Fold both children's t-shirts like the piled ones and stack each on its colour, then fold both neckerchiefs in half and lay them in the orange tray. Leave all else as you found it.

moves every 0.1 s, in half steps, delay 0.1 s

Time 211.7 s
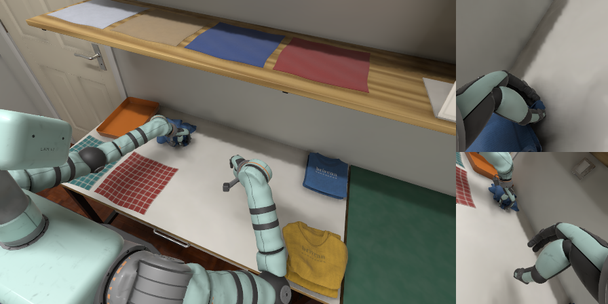C548 R514665373496598520479480596044t513511604i518568606m504568605e534664282 L458708450505600505427507431012t512475605i518449606m503450606e389659378

Lt500494500i500506500m500506500
Lt500494499i500506499m500506499
Lt500493499i500507498m500506499
Lt500493499i500506498
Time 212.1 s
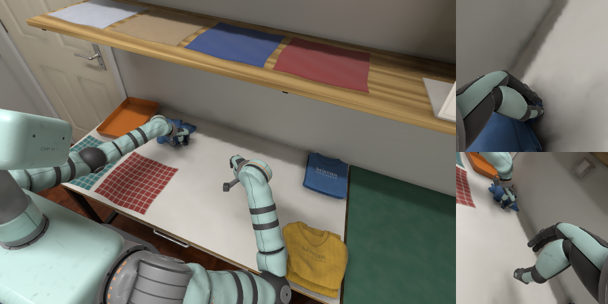C548 R514665373496598520479480596044t513511604i518568606m504568605e534664282 L458708450505600505427507432001t512470605i518456606m503457606e389659378

Lt501490497i499506498m501503498
Lt503474488i497516492m502509495
Lt506462478i496525486m502514492
Lt506459474i496527483m500515491
Lm499515491
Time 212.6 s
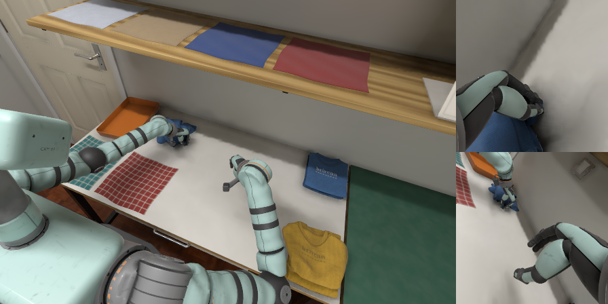C548 R514665373496598520479480596044t513511604i518568606m504568605e534664282 L458708450505600505428507431000t513469605i519458605m505459606e389659378

hold
hold
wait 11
R499496496 L502490496
R503496493 L506480494
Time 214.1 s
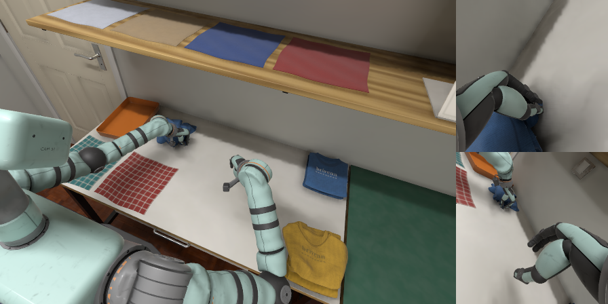C548 R514665373496598520479480596044t513511604i518568606m504568605e534664282 L458708450505600505428507431000t512468605i518458605m504459605e389659378

R505498492 L507474493
R505498492 L507474493
R505496492 L509472492
R503496493 L509472492
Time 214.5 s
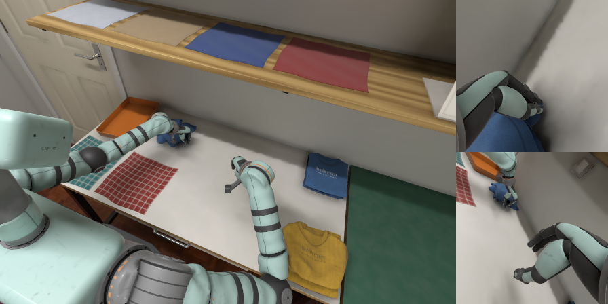C548 R516665372496598520479480596044t513511604i518568606m504568605e535664280 L461703449505600505428507431000t512468605i518458605m504459605e390659379

R503496493 L510474493
R505496492 L510472493
R506496491503500501500 L512466490503500498500
R507498488 L515460486504502495500
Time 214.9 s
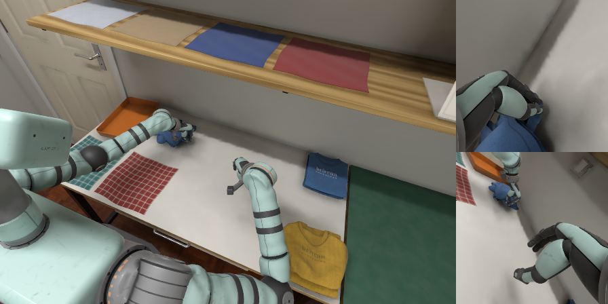C548 R517665370495598521479479595044t513511604i518568606m504568605e535664277 L464697448506600506428508432000t512468605i518458605m504459605e391658379

R507498486 L515458483504502495500
R507496486e495506492 L518456484506502494500
R507496488502500499500e495508492 L518456484506502494500e494492509
R507496488503500501500 L518456484506502494500e488486515
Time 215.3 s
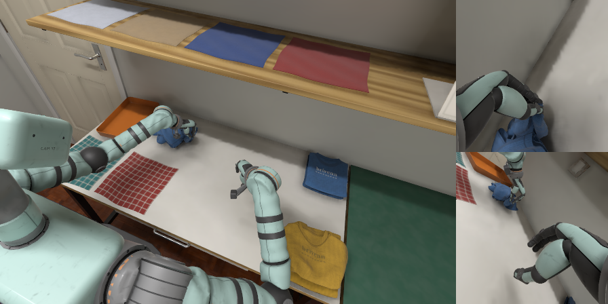C548 R519665368495598521479478595044t513511604i518568606m504568605e535665275 L468689445510599509427513433000t513468605i518458605m504459605e391658378

R507498488 L516458485504502495500e493484514
R508498487502500499500 L516458485504502495500e498486508
R508496487 L517458482505502492500
R507496486 L517456482505502492500
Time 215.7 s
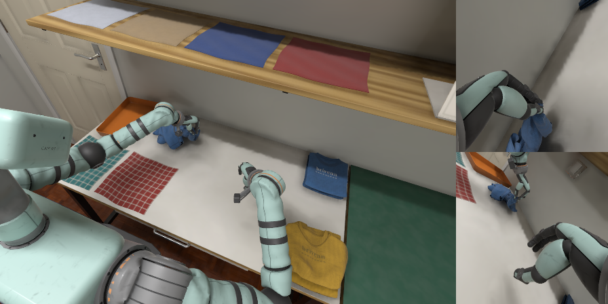C548 R522665365495597523479476595044t513511604i518568606m504568605e534665271 L473679441515598513427519435000t513468605i518458605m504459605e389656381

R506496487503500501500 L518458481504502495500
R507496488 L518460476504502495500
R506498487 L519460474506502494500
R506498487 L520460475506502494500
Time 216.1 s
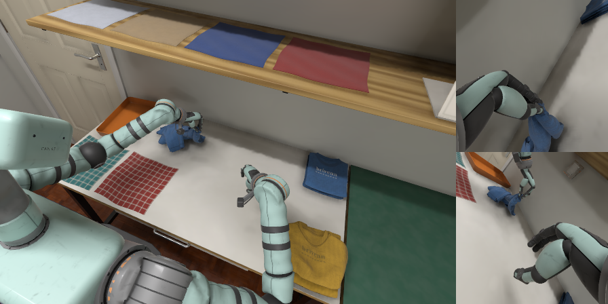C548 R524665363495597524479475595044t513511604i518568606m504568605e534666269 L477671437518597516427524436000t513468605i518458605m504459605e390655381

R506498487503500501500 L520460475506502494500e505488504
R507496486 L517460475506502494500e499482510
R506496487 L517460475503502493500e503484508
R506498487 L519460474503502493500
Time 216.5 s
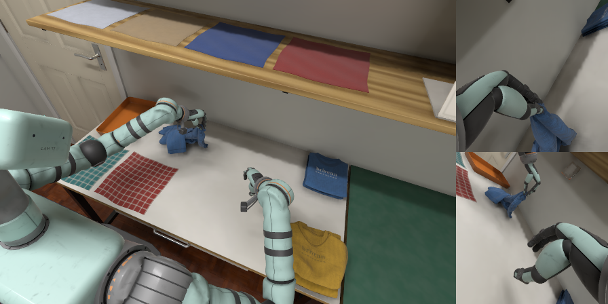C548 R526665360494597526479474594044t513511604i518568606m504568605e533666266 L482663432523595519427530438000t513468605i518458605m504459605e391653381

R508496487 L520460475506502494500
R508496487502500499500 L520460475506502494500e509484506
R506498487503500501500 L519460474504500495500e503476512
R504496488 L515462476504500495500e507480507
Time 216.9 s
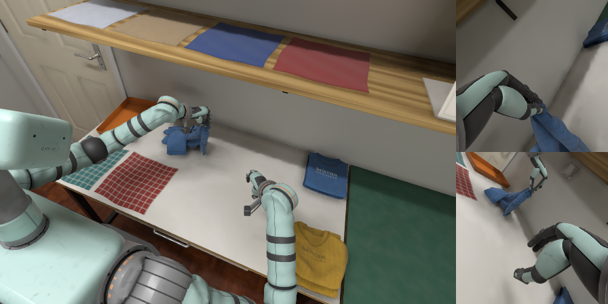C548 R528665358494596526479473594044t513511604i518568606m504568605e533666263 L487655427527594522428535440000t513468605i518458605m504459605e393651382

R502496492 L507474486502502496500
hold
L497498499
hold
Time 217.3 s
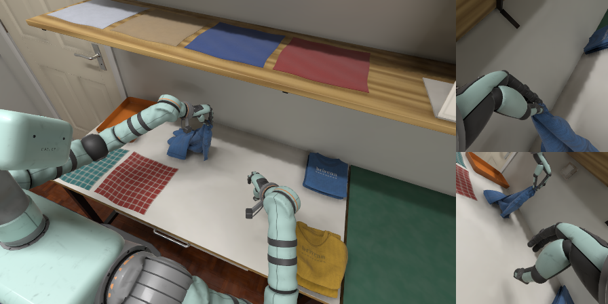C548 R529665356494596527479473594044t513511604i518568606m504568605e533666261 L489651424529593524428537441000t513468605i518458605m504459605e394648383

hold
hold
L496496498
L493496500
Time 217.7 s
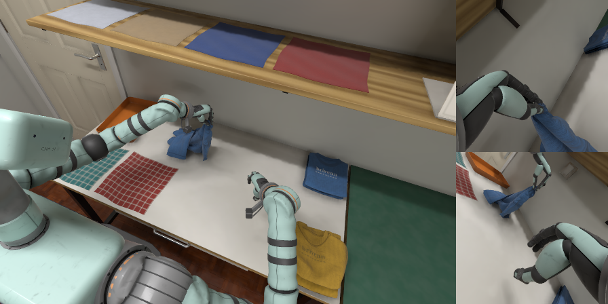C548 R529665356494596527479473594044t513511604i518568606m504568605e533666261 L489651424529593523428537441000t513468605i518458605m504459605e394648383

R497496499
hold
hold
hold
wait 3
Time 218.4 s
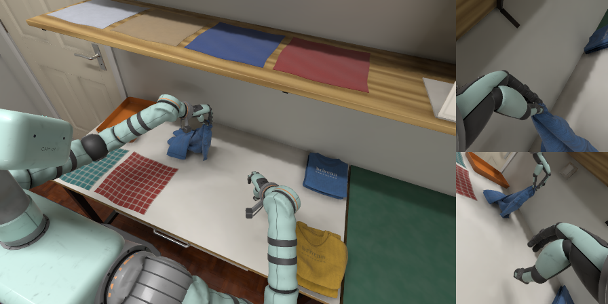C548 R529665356494596527479473594044t513511604i518568606m504568605e533666261 L489651424529593523428537441000t513468605i518458605m504459605e393648383

B500496500
B500486500
B499472500
B499459500
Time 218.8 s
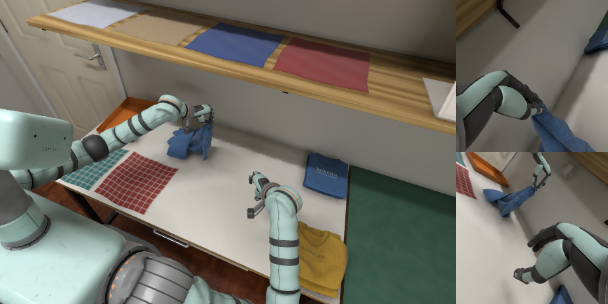C548 R531664355495596526479473594044t513511604i518568606m504568605e535666260 L491651424530593523429538441000t513468605i518458605m504459605e396648382

B499449499
B499444499
B499444500
B499449500
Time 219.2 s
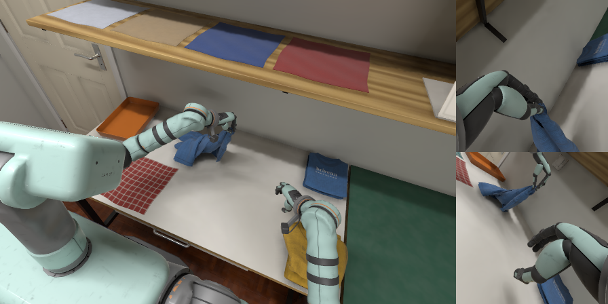C548 R554665345494596527479473594044t513511604i518568606m504568605e555666251 L515651413529593524428537441000t513468605i518458605m504459605e416648373

B499457499
L487496502 B499468499
B500482500
hold
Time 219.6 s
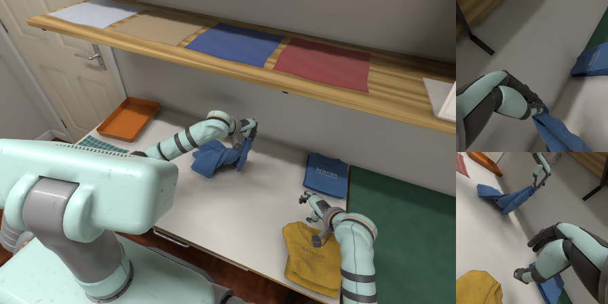C548 R571665338494596527479472594044t513511604i518568606m504568605e574666243 L531651406529593524428537441000t513468605i518458605m504459605e434649365

hold
hold
hold
hold
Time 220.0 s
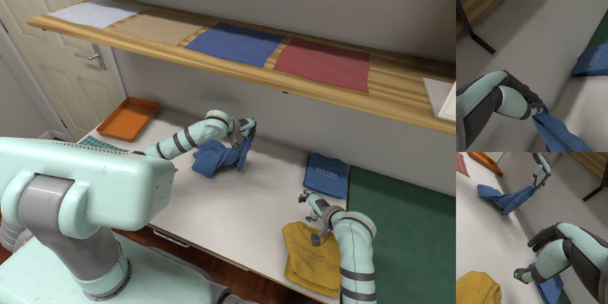C548 R569665339494596527479473594044t513511604i518568606m504568605e574666243 L529651407529593523428537441000t513468605i518458605m504459605e435649365

hold
hold
hold
hold
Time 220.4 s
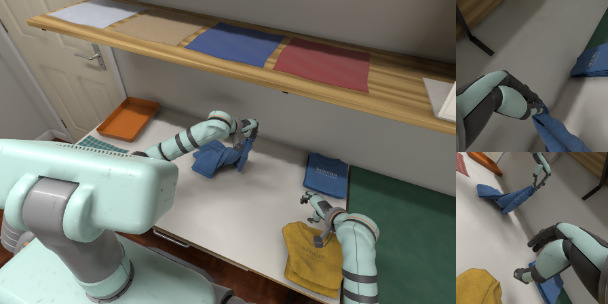C548 R570665338494596527479473594044t513511604i518568606m504568605e574666243 L530651406529593523428537441000t513468605i518458605m504459605e435649365

hold
hold
R497494495500496500500 L490478492504502495500
R492492495500494500500 L481462486506502491500
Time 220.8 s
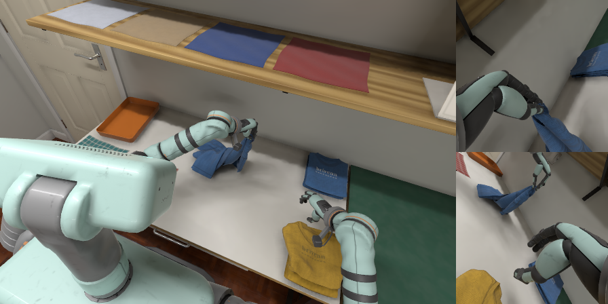C548 R570665338494596527479473594044t513511604i518568606m504568605e574666243 L530650406530593524428538442000t513468605i518458605m504459605e435649365

R490490495500494500500 L477458486506502491500
R491490494500492500500 L478456485508504490500
R492490495500492500500 L480456487508504490500
R492492495500492500500 L480458487508502490500
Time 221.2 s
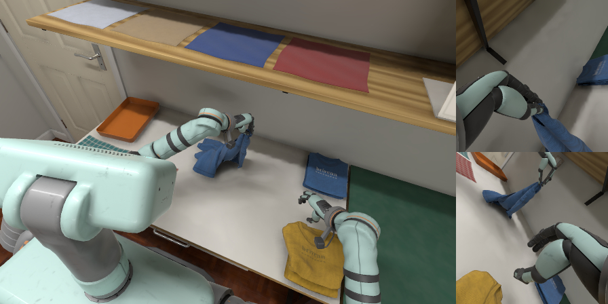C548 R568663337492596526473473592044t513511604i518568606m504568605e575664243 L526640403538588529430547446000t513468605i518458605m504459605e430650367

R492492495500492500500 L480458487508502490500
R492490495502492499500 L478456485506502491500
R491490494502494499500 L480456484506504491500
R491492494500494500500 L480458484508504490500
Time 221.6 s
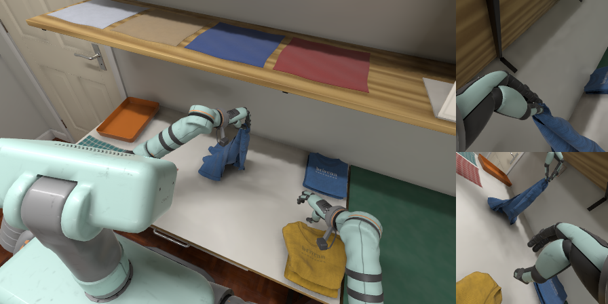C548 R567662336491596526468472591044t513511604i518568606m504568605e576664243 L522632401543584532433554450000t513468605i518458605m504459605e427650367

R492492495500492500500 L480458487508502490500
R492492495500492500500 L478458485506502491500
R491492494500494500500 L473466477505504492500
R491492494500494500500 L468472469504506495500
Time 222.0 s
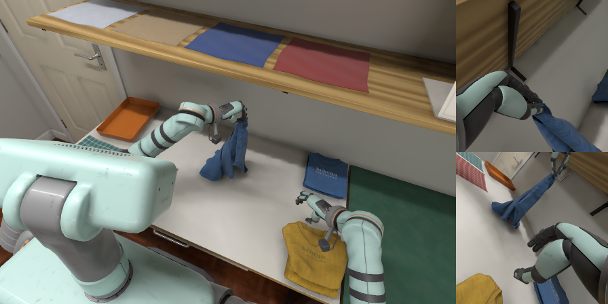C548 R566661336489596526463472589044t513511604i518568606m504568605e576663242 L518623397550579535436561454000t513468605i518458605m504459605e425650368

R490492492500494500500 L464474464502506496500
R490492492500494500500 L466476463501506497500
R491494494 L467476464502506499500
R494494494500496500500 L467476464502506499500
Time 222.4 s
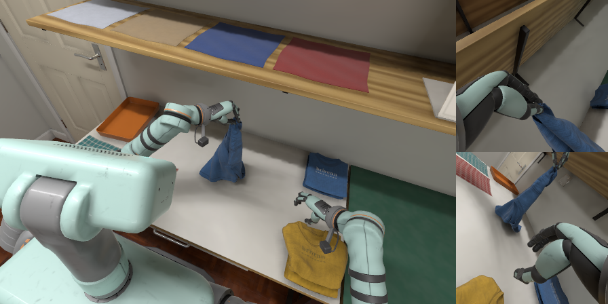C548 R564660334488596525459472587044t513511604i518568606m504568605e577662242 L511618390554577534435564458000t513468605i518458605m504459605e420651369

R493492493500494500500 L466476463501508497500
R491492494499494498500 L465474465501506497500
R491492494499494498500 L465474465501506497500
R490492492500494500500 L466474463501506497500
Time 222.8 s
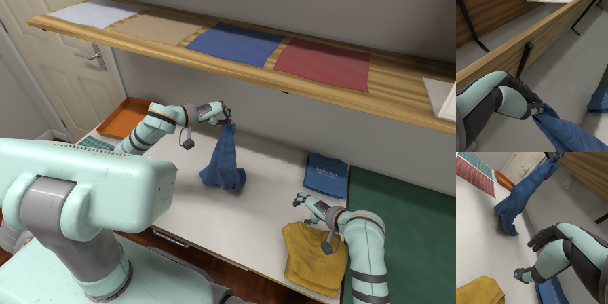C548 R563659333488596524455473585044t513511604i518568606m504568605e578660241 L504613381557575532435566462000t513468605i518458605m503459605e415650370

R491494494500496500500 L466476463502506499500
R491494494500496500500 L468474466502506499500
R491492494500494500500 L473468477501506497500
R492492495500494500500 L481464486501506497500
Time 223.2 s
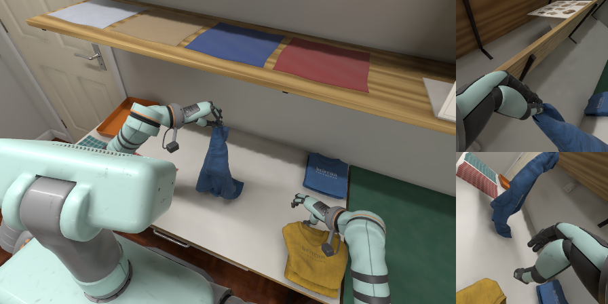C548 R562659332487596524453473584044t513511604i518568606m504568605e578660241 L498608374559574531434567466000t513468605i518458605m503459605e412648371

R492492498500494500500 L483462489501506497500
R492492498500494500500 L482462490501504497500
R492492495500496500500e500504507 L483462489502504496500
R492492495500496500500 L483460489502504496500
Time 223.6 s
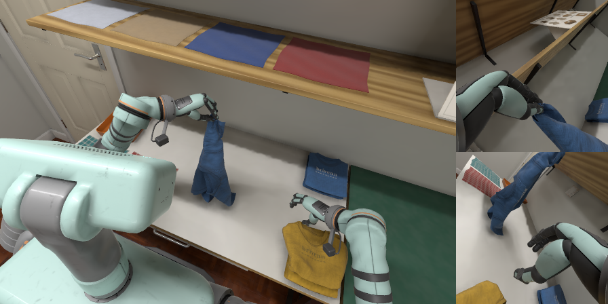C548 R561658331486596523449473582044t513511604i518568606m504568605e579659241 L495600372562573529434568468000t513468605i518458605m503459605e411642374

R491492497500494500500 L483462489501506497500
R491492497500494500500 L483462489501506497500
R492492495500494500500 L485462491501504497500
R493492497 L485464491501504497500
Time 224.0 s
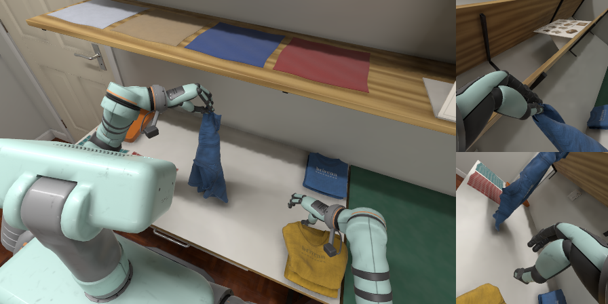C548 R559656331484596522446473579044t513511604i518568606m504568605e579659242 L492592370564571527435570471000t512468605i518458605m503459605e410636376

R494494499500498500500 L488476493
R496496498
L497496499502500499500
hold
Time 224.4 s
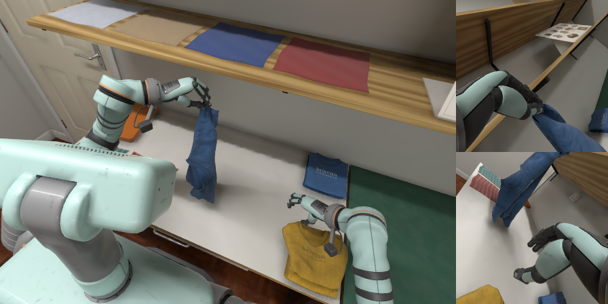C548 R559656330484596522444473579044t513511604i518568606m504568605e579658243 L490589369565571527435571473000t512468605i518458605m503459605e409632377

L496498498
hold
hold
hold
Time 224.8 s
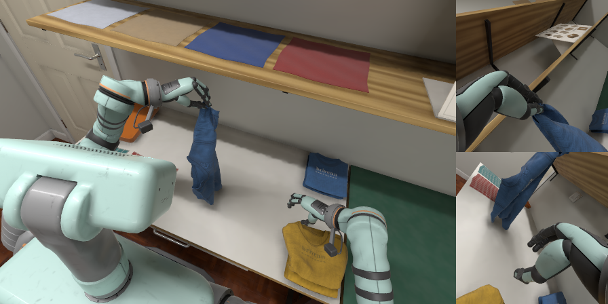C548 R559656330484596522444473579044t513511604i518568606m504568605e579658242 L490589369566570527435571473000t512468605i518458605m503459605e409633377

hold
hold
hold
hold
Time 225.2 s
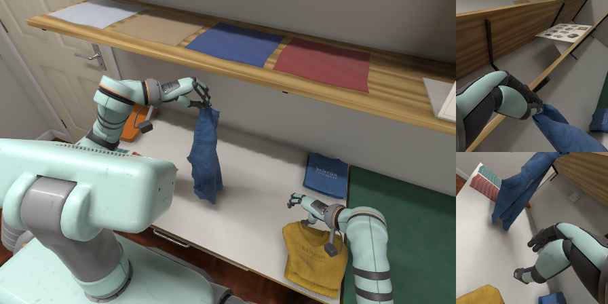C548 R559656330484596522444473579044t513511604i518568606m504568605e579658242 L490589369566570527435571473000t512468605i518458605m503459605e409633377

hold
hold
hold
hold
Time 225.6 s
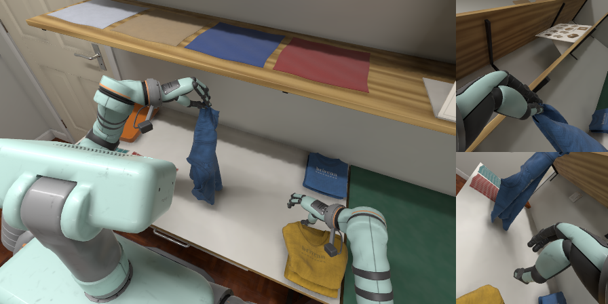C548 R559656330484596522444473579044t513511604i518568606m504568605e579658242 L490589369566570527435571473000t512468605i518458605m503459605e409633377

hold
hold
hold
hold
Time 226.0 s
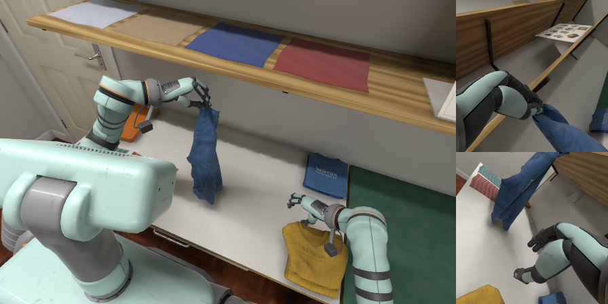C548 R559656330484596522444473579044t513511604i518568606m504568605e579658242 L490589369566570527435571473000t512468605i518458605m503459605e409633377

hold
R496500501
R479510509503496501500t500498500i500502500m500502500
R466522517504494502500
R461528521503494501500t500498500
R459528522503494501500
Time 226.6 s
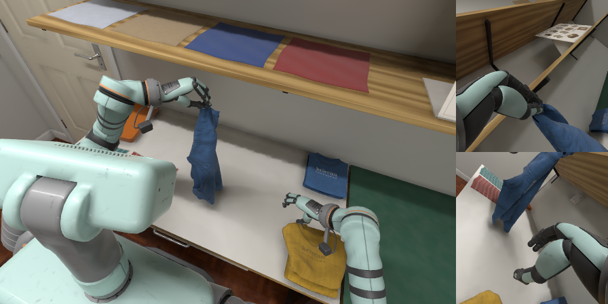C548 R555659333483596523443471577047t513510604i518569606m504569605e578661244 L490589369566570527435571473000t512468605i518458605m503459605e409633377

R459528522504494502500
R459528522504494502500e474536526
R459528522502494503500e473534527
R459528522502494503500e473530525
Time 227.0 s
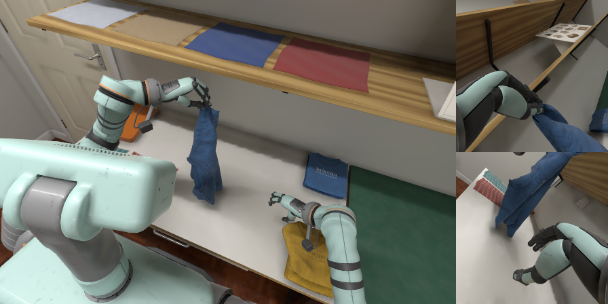C548 R546666338480595524440469573048t513509604i518569606m503569605e573668249 L490589369566570527435571473000t512468605i518458605m503459605e409633377

R461528521504494502500e472528523
R461528521504494502500e472528523
R458530520504492502500e469530522
R458534520504492502500e464530521
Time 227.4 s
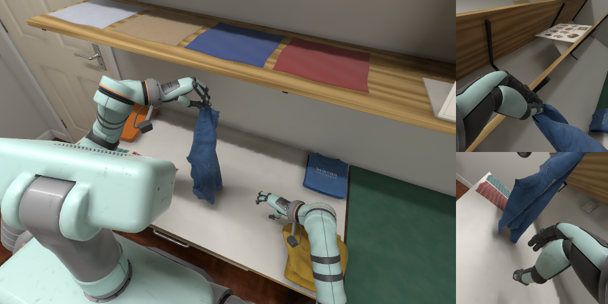C548 R538673343477594525437466570048t513509604i518569606m503569605e567675254 L490589369566570527435571473000t512468605i518458605m503459605e409633376

R459536522504494502500
R457536521505492504500
R457536521505492504500
R459536522505492504500
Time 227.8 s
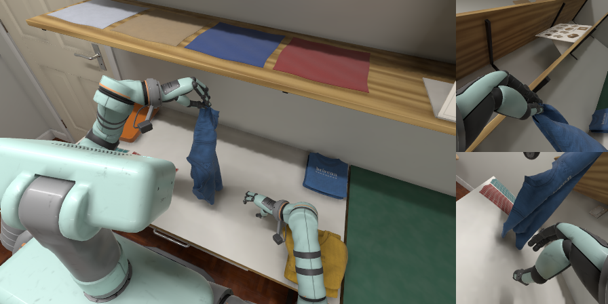C548 R528682348473593526434462564048t513509604i518569606m503569605e559681258 L490589369566570527435571473000t512468605i518458605m503459605e409633376

R459536522503492505500
R462532518502494503500e463520520
R478518510503496501500
R492504503
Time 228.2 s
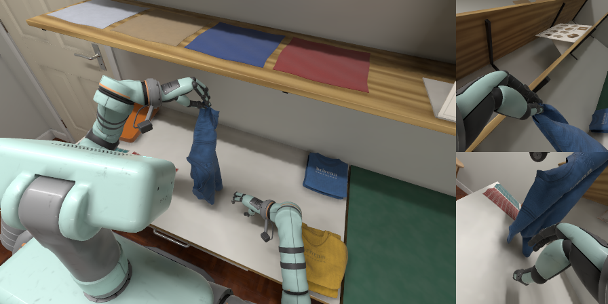C548 R518691354468591527431458559048t513509604i518569606m503569605e550686262 L490589370566570527435571473000t512468605i518458605m503459605e409633376

hold
hold
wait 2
R501496497
hold
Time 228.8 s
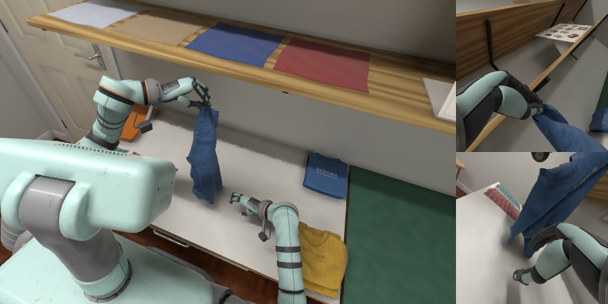C548 R518691354468591527431458559048t513509604i518569606m503569605e550686263 L490589370566570527435571473000t512468605i518458605m503459605e409633376

hold
hold
Re522488497
Re562464493
